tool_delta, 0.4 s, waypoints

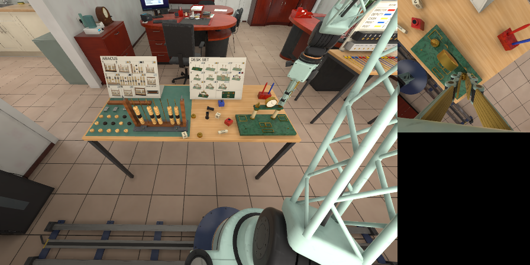R 515 516 650, 0 100 0, 73 0 68, 13. Base. Camera 1447, 0 79 62, 100 0 0

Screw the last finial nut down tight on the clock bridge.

R500500500500500576494 B500500500
